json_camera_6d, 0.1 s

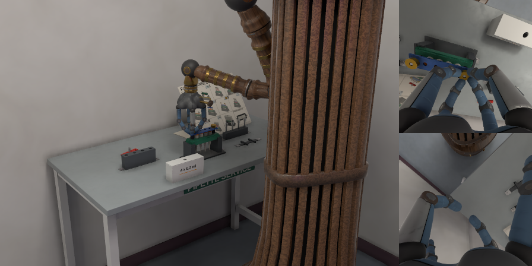R 498 -113 2390, 2 94 35, -62 -27 74, 32, tips 0 -25 163, 146 0 157, 0 26 163, -146 0 157. L -37 -16 2210, 1 94 35, 13 35 -93, 16, tips 0 18 178, 21 -7 179, -4 -18 177, -16 5 177. Base. Camera 909, -1 -94 -35
{"right": {"position": [0.498, -0.113, 2.390], "rotation": [-0.786, 0.230, -0.574, -0.618, -0.270, 0.738], "gripper": 0.032, "thumb": [0.000, -0.025, 0.163], "index": [0.146, 0.000, 0.157], "middle": [0.000, 0.026, 0.163], "ring": [-0.146, 0.000, 0.157]}, "left": {"position": [-0.037, -0.016, 2.210], "rotation": [0.992, -0.051, 0.117, 0.128, 0.346, -0.929], "gripper": 0.016, "thumb": [0.000, 0.018, 0.178], "index": [0.021, -0.007, 0.179], "middle": [-0.004, -0.018, 0.177], "ring": [-0.016, 0.005, 0.177]}, "base": [0.000, 0.000, 0.000]}

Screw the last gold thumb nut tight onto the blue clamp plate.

{"right": {"position": [0.498, -0.112, 2.390], "rotation": [-0.786, 0.230, -0.574, -0.618, -0.270, 0.738], "gripper": 0.032, "thumb": [0.000, -0.025, 0.163], "index": [0.145, 0.000, 0.158], "middle": [0.000, 0.026, 0.163], "ring": [-0.147, 0.000, 0.157]}, "left": {"position": [-0.036, -0.017, 2.211], "rotation": [0.989, -0.059, 0.138, 0.150, 0.346, -0.926], "gripper": 0.002, "thumb": [-0.001, -0.001, 0.167], "index": [-0.010, 0.014, 0.159], "middle": [0.014, 0.006, 0.161], "ring": [0.005, -0.014, 0.162]}, "base": [0.000, 0.000, 0.000]}
